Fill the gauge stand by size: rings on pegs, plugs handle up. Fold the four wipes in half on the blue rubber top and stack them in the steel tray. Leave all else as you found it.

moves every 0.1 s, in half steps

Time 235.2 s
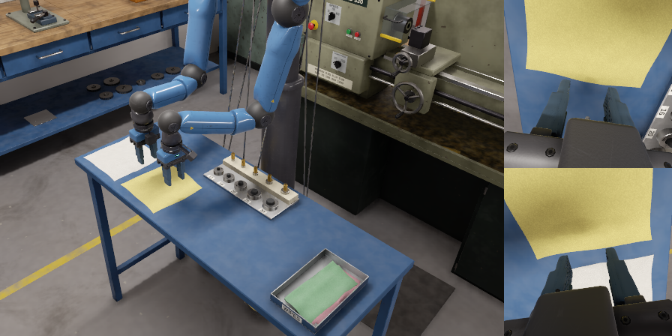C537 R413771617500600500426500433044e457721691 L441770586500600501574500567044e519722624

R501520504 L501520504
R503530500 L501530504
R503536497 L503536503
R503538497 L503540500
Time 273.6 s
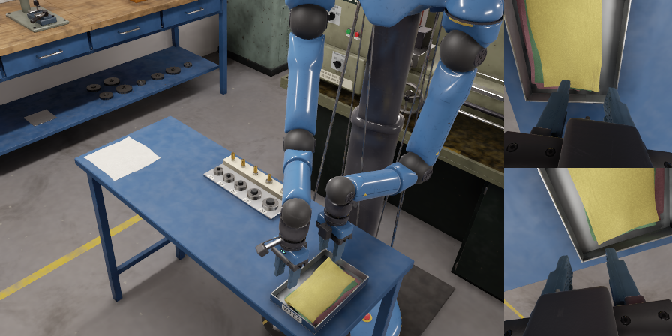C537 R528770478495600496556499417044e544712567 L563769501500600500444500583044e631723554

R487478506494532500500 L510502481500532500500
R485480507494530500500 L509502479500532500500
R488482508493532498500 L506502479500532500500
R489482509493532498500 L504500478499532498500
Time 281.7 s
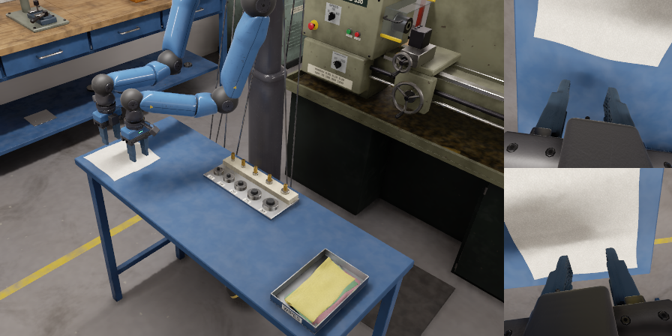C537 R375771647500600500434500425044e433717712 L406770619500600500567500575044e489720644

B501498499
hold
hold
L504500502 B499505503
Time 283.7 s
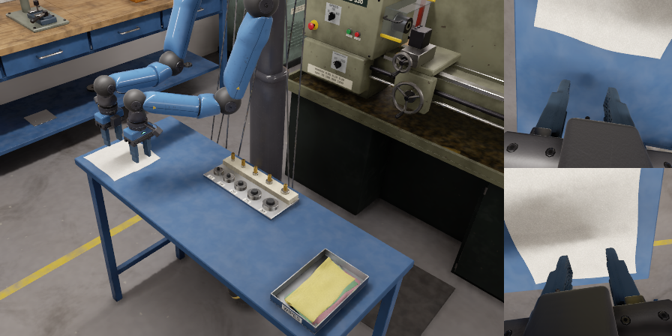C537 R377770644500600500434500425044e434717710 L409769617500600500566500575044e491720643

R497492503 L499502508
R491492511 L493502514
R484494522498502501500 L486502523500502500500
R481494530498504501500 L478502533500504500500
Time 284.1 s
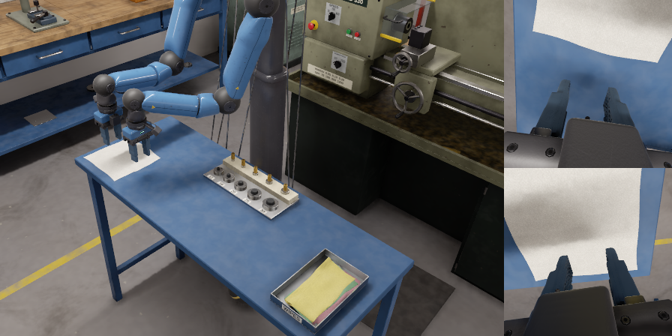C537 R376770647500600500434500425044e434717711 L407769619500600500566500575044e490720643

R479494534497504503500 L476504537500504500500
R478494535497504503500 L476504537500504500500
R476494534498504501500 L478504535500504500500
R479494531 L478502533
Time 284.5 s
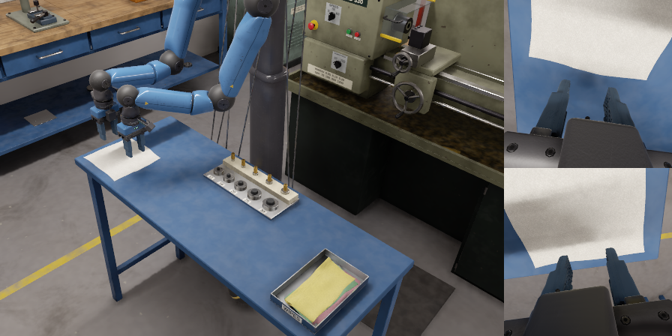C537 R371770655500600500431500427044e434718715 L401770627500600500569500573044e485718645

R486494523498502501500 L483502526500502500500
R491494514 L490502516
R495494507 L498502510
hold
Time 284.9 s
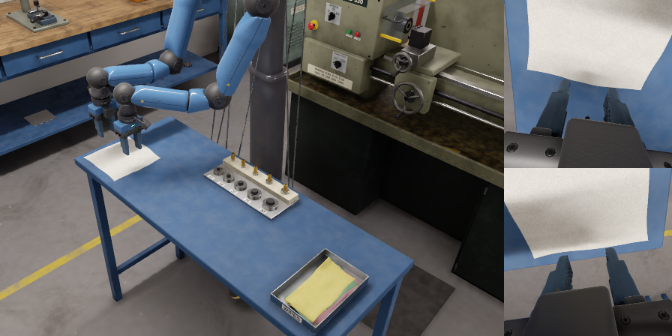C537 R368770659500600500431500428044e433719717 L398770630500600500569500572044e483717646

hold
R500496497
hold
hold
hold
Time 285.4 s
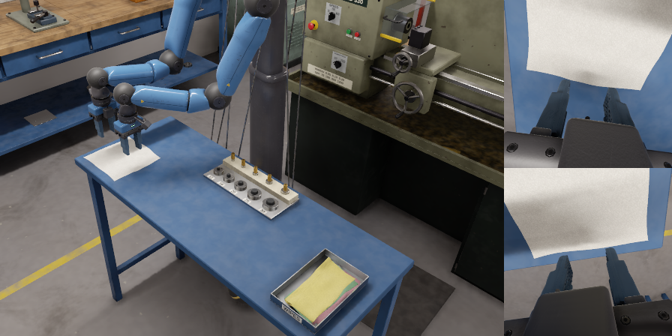C537 R368770659500600500431500428044e433719716 L398770630500600500569500572044e483717646

hold
R500496500 L503498503
L500498503
L500498503
R500494500
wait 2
R500500500 L503504503
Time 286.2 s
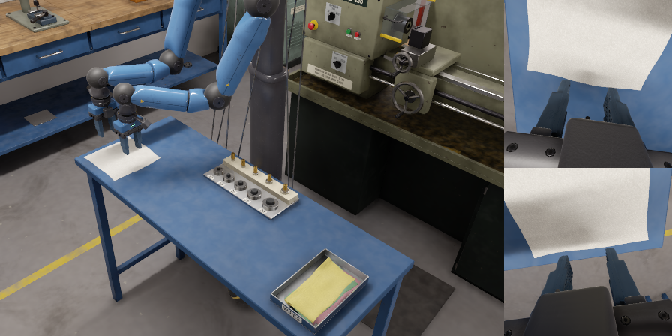C537 R368770659500600500431500428044e433719717 L398770630500600500569500572044e483717646

R500514500e458494467 L503518503e453494485
R500530500e457512466 L503534503e453512485
R503544500e458520465 L501546502e453518485
R503548500e460516466 L501548502e453516485
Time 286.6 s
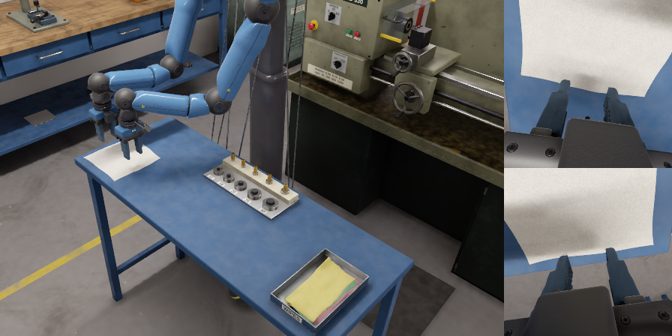C537 R368777659500600500431500428044e433725717 L398777630500600500569500572044e483723646

R501546502e460516466 L501544502e453514485
R501534502e457516466 L503534503e453516485
R503516500e457504466 L503518503e453504485
R503502500500500500500
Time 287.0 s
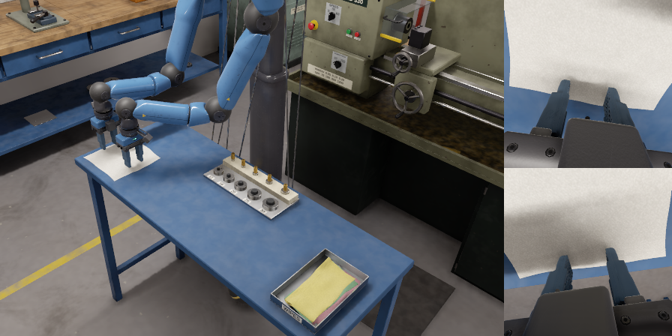C537 R368785659500600500431500428044e433733717 L398784630500600500569500572044e482731646

hold
hold
hold
R501502502 L503506503500502500500
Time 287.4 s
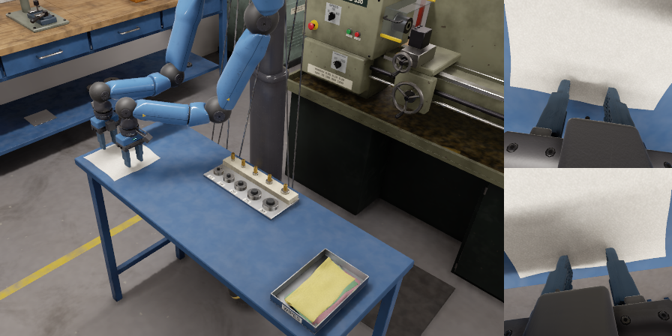C537 R368784659500600500431500428044e433733716 L397784630500600500569500572044e482731646

R501506502 L503508503
R504508502498502501500 L504508502
R504506502 L504510502
R501506502 L504510505
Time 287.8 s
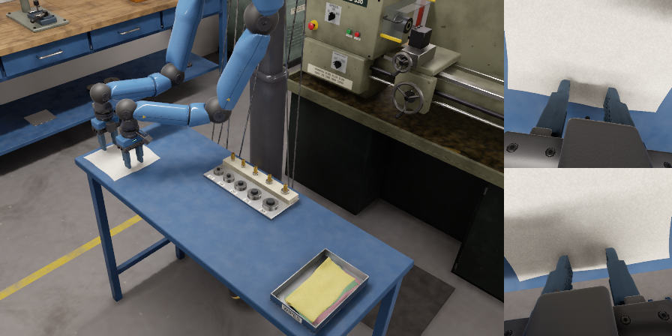C537 R368786659500600500430500429044e433733717 L398786630500600500570500572044e483731645

R501506502 L504510505
R503506500 L503510503498502501500
R503506500 L503508503
L503506503
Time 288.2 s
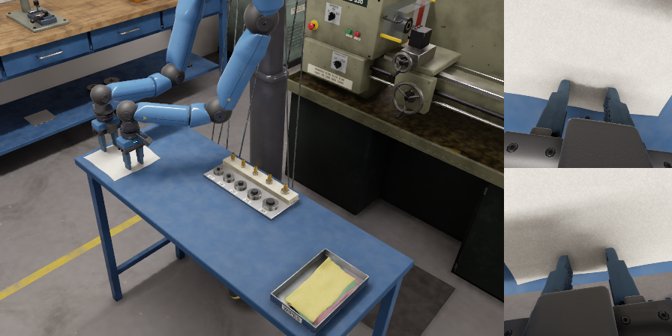C537 R368788659500600500430500429044e434733717 L398788630500600500570500571044e483731646

R501500502
hold
hold
R502500499 L504502502
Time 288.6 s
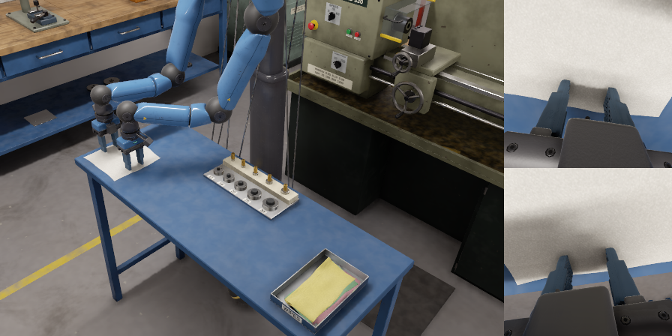C537 R368788659500600500430500429044e434733717 L398788630500600500570500571044e483731646

R502502499
R501502502500502503500 L503504503
R501500502
L503502503
hold
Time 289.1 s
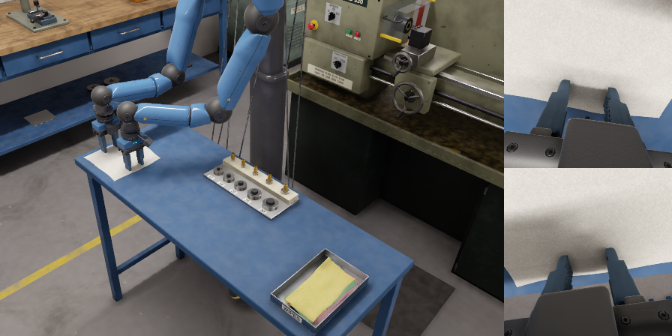C537 R368789659499600500429499429044e434733717 L398789630500600500570500571044e483731646

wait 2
R500500500500500500494 L503502503500500500494
hold
R503500500498500501493 L503502503500500500493
R503500500498500501504 L501502502500500500504
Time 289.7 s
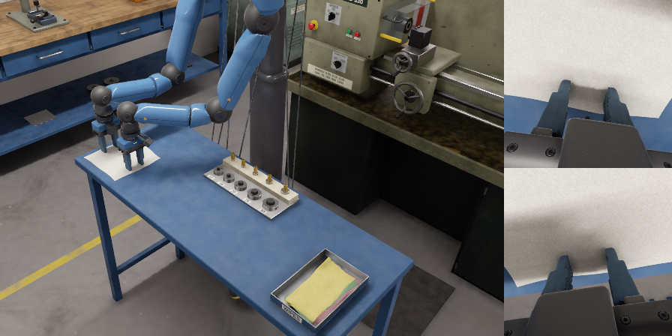C537 R368789659500600500429500429037e434733717 L398789631500600500570500571037e483731646

hold
hold
R500500500498500501494 L504502502500500500494
hold
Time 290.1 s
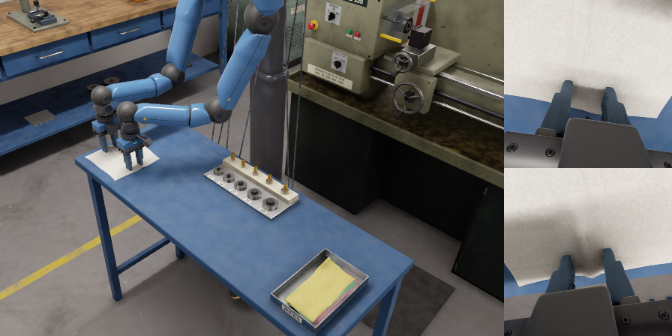C537 R369789659500600500429500429038e434733717 L398789630500600500570500571038e483731646

R500500500498500501494 L503502503
hold
hold
hold
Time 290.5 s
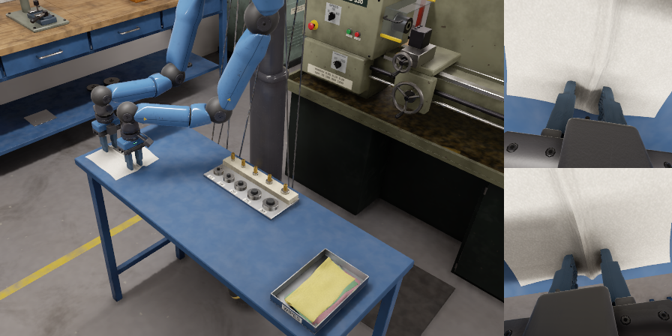C537 R368789659500600500429500429032e434733717 L398789630500600500570500571031e483731646

R502500499498500501494 L501502502500500500494
hold
R500500500498498501494
hold
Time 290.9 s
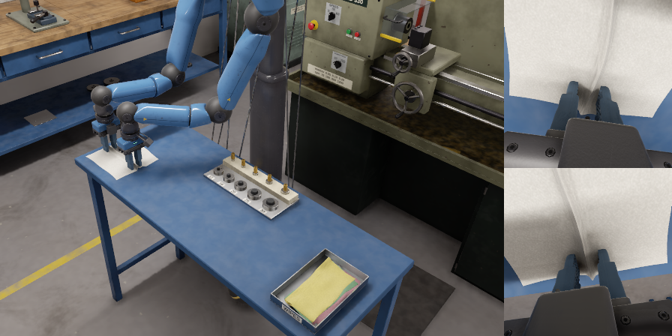C537 R368789659500600500430500429026e434733717 L398789630500600500570500571025e483731646

hold
R502500499498500501494 L503502503500500500494
hold
hold
hold
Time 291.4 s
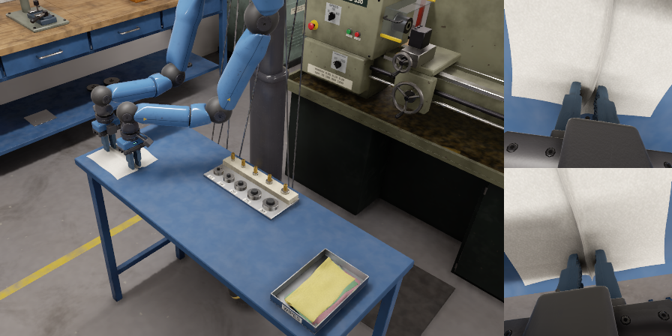C537 R369789659500600500430500429020e434733717 L398789630500600500570500571019e483731646

R501500502500500500493 L503502503500500500494
hold
hold
hold
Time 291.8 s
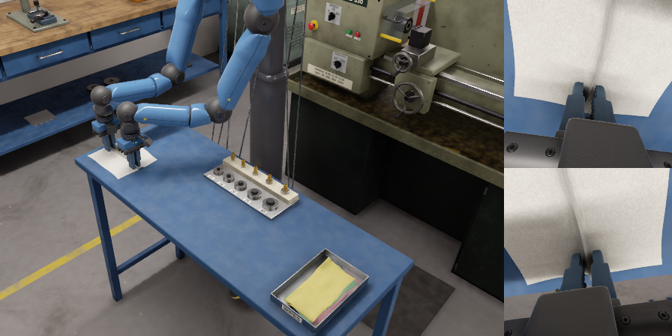C537 R369789659500600500430500429013e434733717 L398789631500600500570500571013e483731646

R500500500498500501493 L501502502500502500493
R502500499498500501493 L501502502500502500493
L501502502498500501495
R500500500498500501495
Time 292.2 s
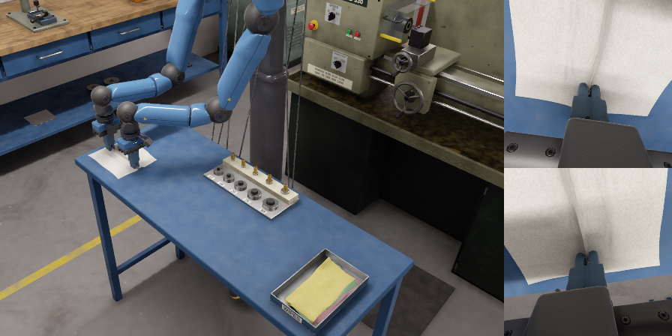C537 R369789659500600500430500429003e434733717 L398789630499600500570501571002e483731646

hold
hold
hold
hold
hold
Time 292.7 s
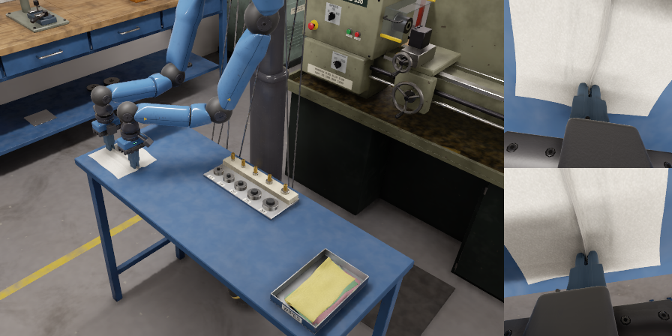C537 R369789659500600500430500429002e434733717 L398789630499600500570501571002e483731646

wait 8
L500504503
hold
hold
R500498497 L503502503
R500488497e460468466 L503492503e453466485
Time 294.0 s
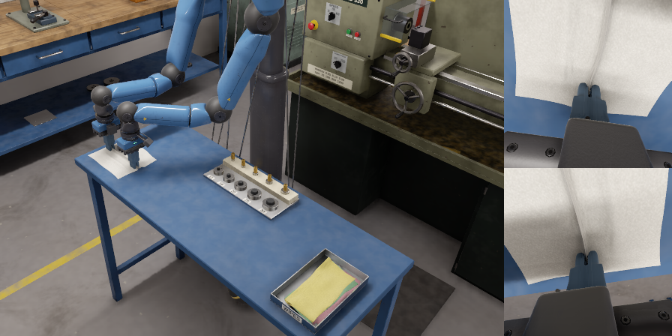C537 R369789659500600500430500429002e434733717 L398789631499600500570501571002e483731646

R499472498e461452468 L501476502e450448485
R499454498e461438468 L500458503500500500500e450436485
R500446500e461436468 L500448503e450434485
R502446499498500504500e460438466 L500448503e453436485
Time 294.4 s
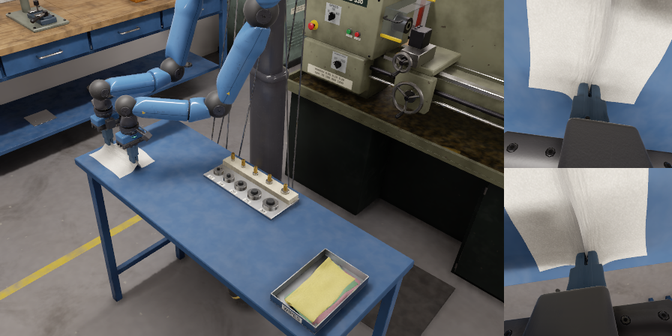C537 R369781659500600500430500429002e434726717 L398781631500600500570500571002e483724646

R500454497e460438466 L500456503e453436485
R497468497e457438466 L498472501e453436485
Re457454466 L498488501e453454485
R499494498
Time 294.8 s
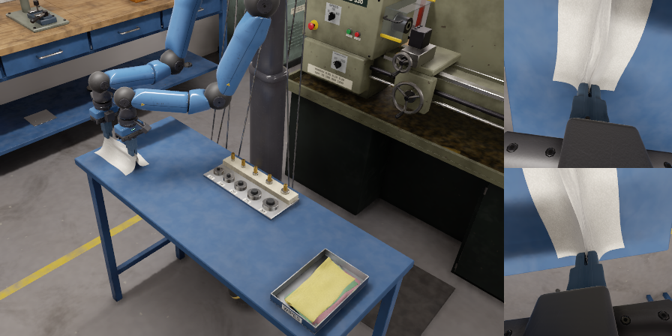C537 R368774659499600500430499429002e434719717 L397774630500600500570500571002e483717646

hold
hold
hold
hold
R499490498 L501494502
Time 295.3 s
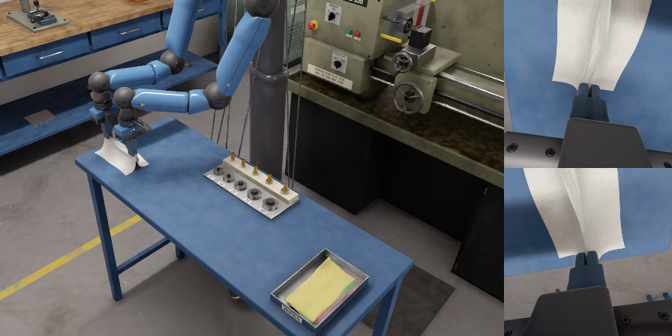C537 R369775659499600500430500429002e434719717 L398775631500600500570500571002e483717646

R499484496 L500488500
R499476493 L500480497
R499470490 L499472493
R498466483 L499470487
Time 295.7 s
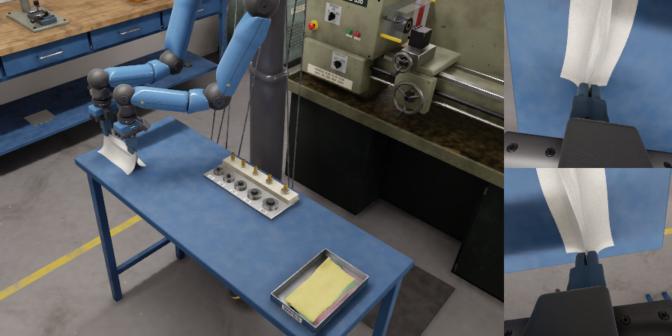C537 R368770657499600500430500429002e434719716 L398770629500600500570500571002e483717645

R499464477 L497468481
R498464470 L497470476
R497468466497500503500 L496472471
R496474469 L498476473
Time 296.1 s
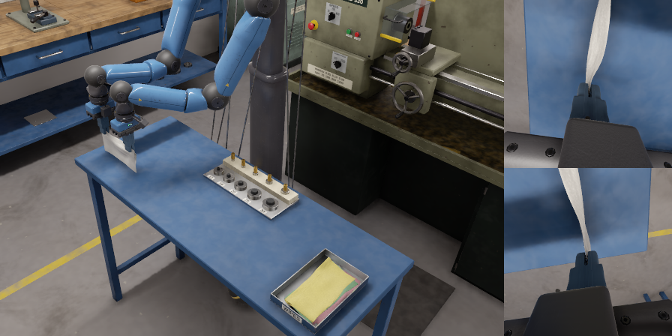C537 R368764651499600500430500429002e431717712 L397765623501600500570499571002e481716643

R496476471 L497482476498500504500
R499480480 L498486483
R498482486495500504500 L501488492
L499492498
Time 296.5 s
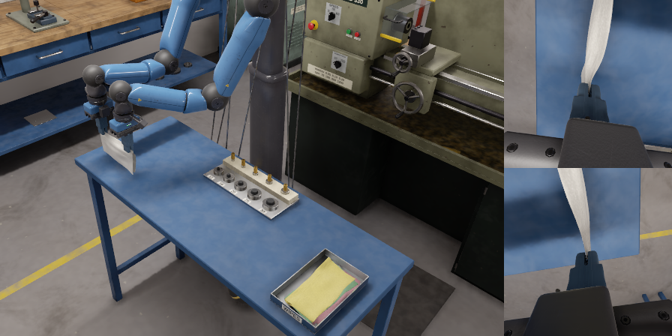C537 R368763648499600500430500429002e429715709 L397763619500600500570500571002e481716642

hold
hold
hold
hold
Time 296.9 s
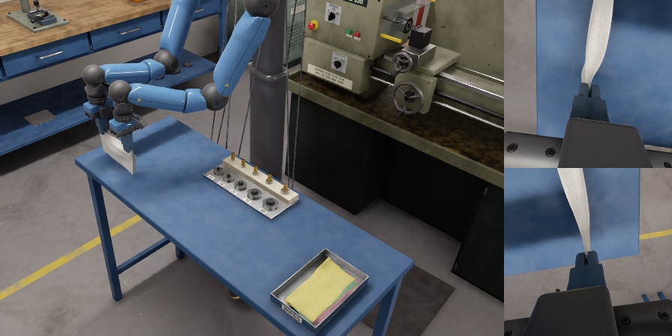C537 R368763648499600500430500429002e429715709 L397763619500600500570500571002e480716642

hold
hold
hold
hold
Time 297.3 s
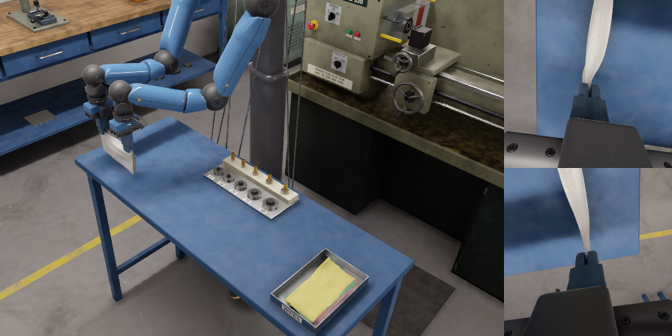C537 R368763648499600500430500429002e429715709 L397763619500600500570500571002e480716642

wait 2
R500492497 L503498503
R503496500497500503500 L504502505
R507502505 L508510509
R509508508 L512516514500500500500
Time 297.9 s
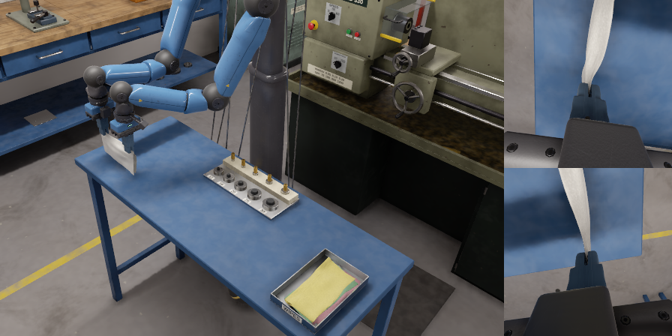C537 R369764649500600500430500429002e430716710 L398764620500600500570501571002e482716642

R513510512 L516518518
R517512517498500501500 L518518521
R519512518 L521516521
R521512518 L521514521
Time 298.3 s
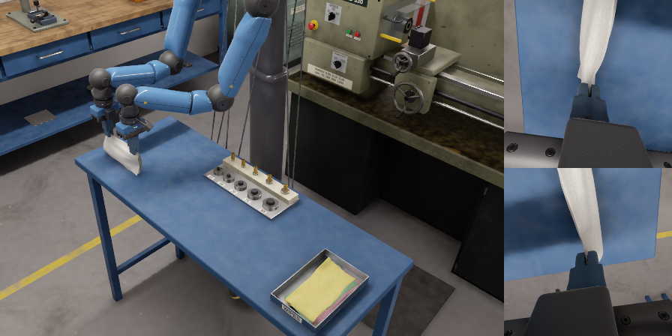C537 R373768653500600500430500429002e434718714 L402768624500600500570500571002e486718644

R521512518500500500500 L521516521
R520516520 L521518521
R519518518 L520520520
R520520517 L520522520
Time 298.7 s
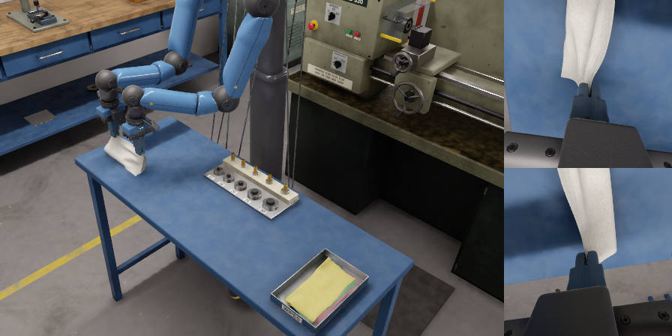C537 R377772657500600500430500429002e438721718 L406772628500600500570500571002e490720646

R520522517 L519522518
R519524518 L519522518
R517522517 L519522518
R519522515 L517522517
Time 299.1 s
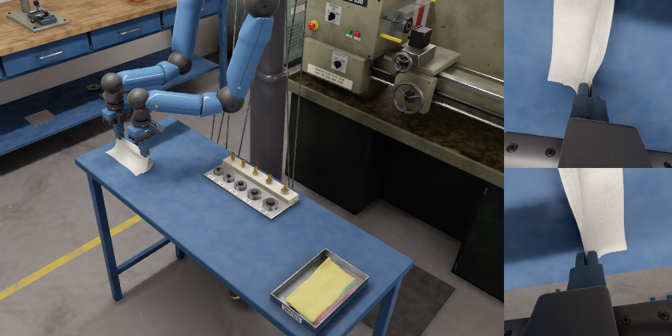C537 R380776660500600500430500429002e442722722 L409777632500600500570500571002e495722647

R517522514 L516522515
R513522512 L512520514
R512520511 L513520512
R512520511 L512520511
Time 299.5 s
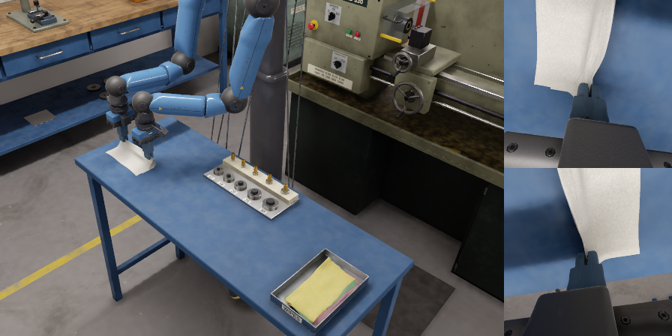C537 R383781663500600500430500429002e444723725 L412781634500600500570500571002e497722648

R512520511 L511520512
R511518509 L511518512
R509514508 L509514511
R507510505 L507510508
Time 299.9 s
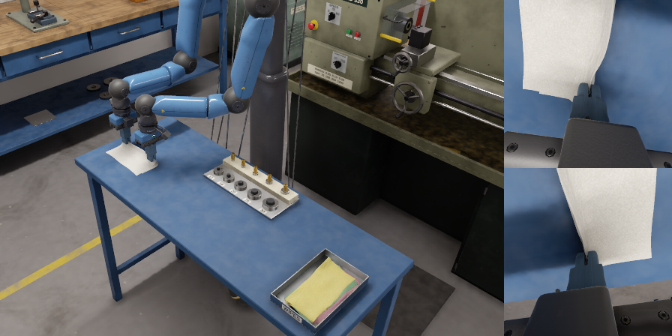C537 R384784665500600500430500429002e446724726 L413784636500600500570500571002e499723649

R505506503 L505506503
hold
hold
L503502503
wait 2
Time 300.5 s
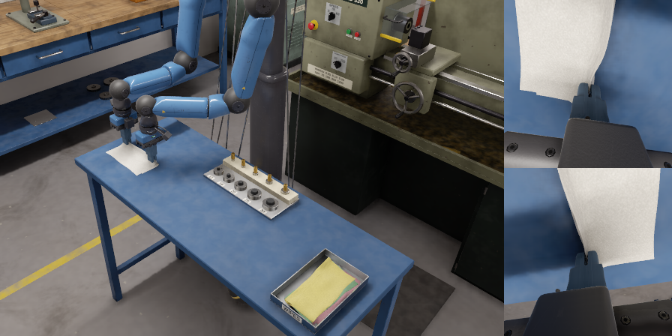C537 R385785665500600500430500429002e446724727 L414785636500600500570500571002e499723649

hold
hold
L503500503
hold
hold
L504502505
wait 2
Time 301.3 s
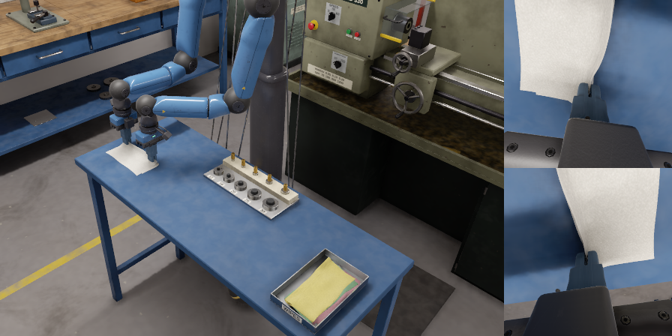C537 R385785665500600500430500429002e446724727 L414785636500600500570500571002e500723649

hold
R503506503 L503504503
R503510503 L503508503
R504512502 L503508503
R503510500500500500512 L501508502500500500512
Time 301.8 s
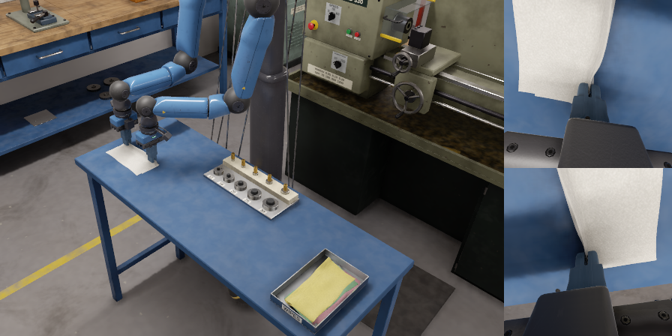C537 R385786665500600500430500429002e446724727 L414786636500600500570500571002e500723649

R503506500
L503504503
hold
R501502502498500501506 L503502503500500500506
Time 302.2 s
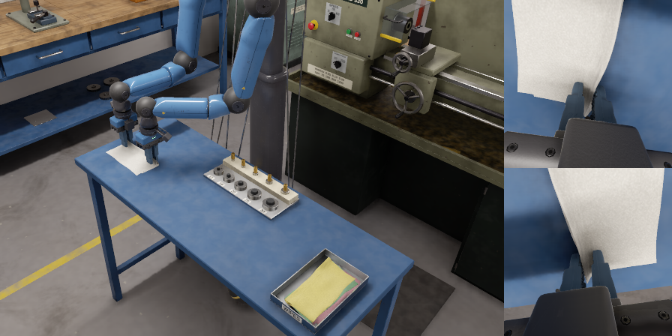C537 R385787665500600500430500429014e446724726 L414787636500600500570500571014e499723649

hold
R502502499500500500506 L503502500500500500506
R500502497
R500502497501500502506 L501502502500500500506
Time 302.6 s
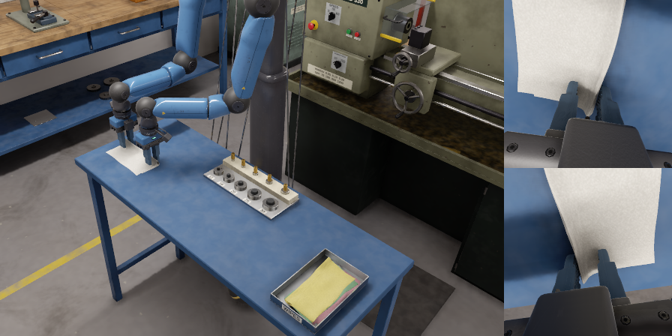C537 R384787664500600500430500429026e446723726 L414787636500600500570500571026e499723649

R499502498
R497500497500500500506 L501500502498500501506
R497500497 L500500500
hold
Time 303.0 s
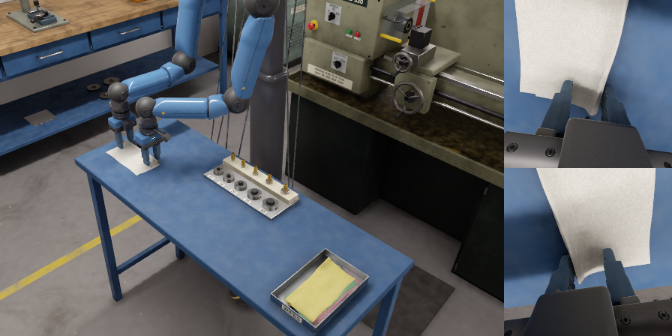C537 R383787663500600500430500429038e445723725 L413787636499600500570501571038e499723649

R502502499
R503502500
hold
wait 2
R504502502500500500494 L503502503500500500494
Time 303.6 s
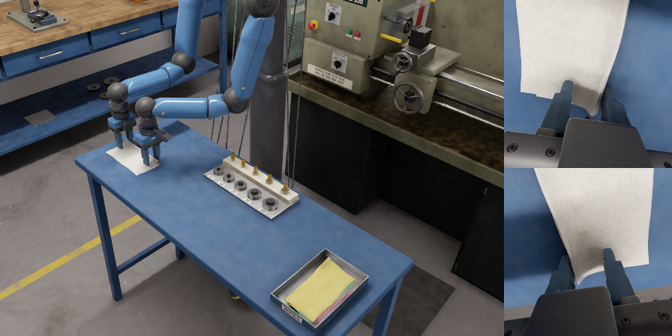C537 R383787663500600500430500429038e444723725 L413787636499600500570501571038e499723649

R505502503500500500488 L504504505500500500488
hold
R507502505500500500482 L504504505500500500482
R507502505 L504502505
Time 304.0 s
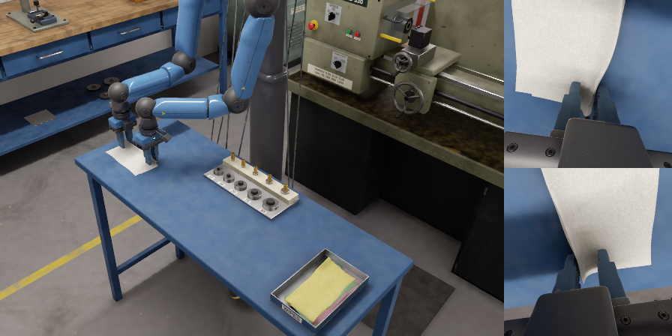C537 R384787664500600500430500429020e445723725 L413787636500600500570500571020e499723649

R505504506498500501488 L505502506500500500494
R504502505
R507502505500500500486 L505504503500500500493
R507502505 L505502503500500500493
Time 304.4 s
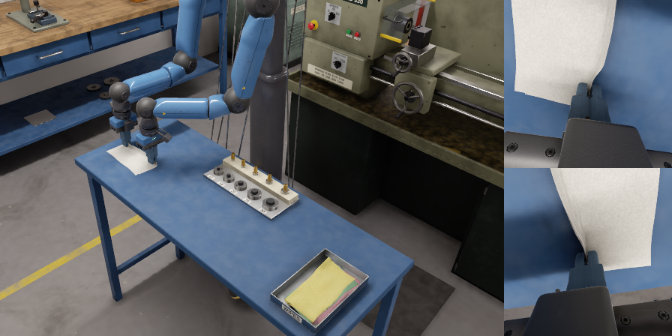C537 R384787664500600500430500429002e446724726 L414787636500600500570500571005e499723649

R507502505 L505502506499500498495
R508502506 L505502506
R508502506
hold
